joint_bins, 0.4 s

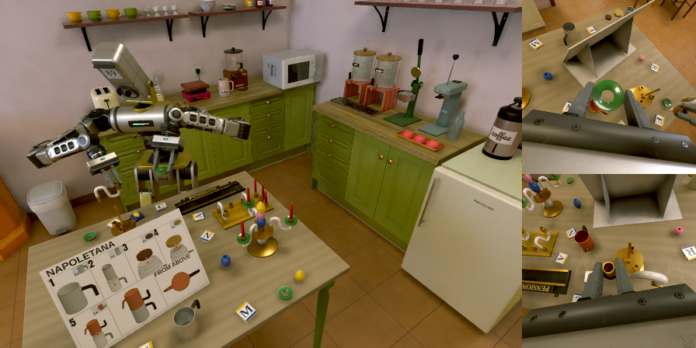R joints 71 40 -64 128 -121 72 35, 430 -21 252, 49 53 -69, 74 -67 2, 19. L joints 86 61 -59 127 -110 84 50, 465 197 341, 69 -18 -70, -24 -97 0, 50. Torso joints 417. Base. Camera 1395 589 914, -84 -2 -55, 0 100 -3

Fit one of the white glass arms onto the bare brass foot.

119 93 105 98 130 99 83 21 128 128 128 128 128 128 128 96 127 128 128 128
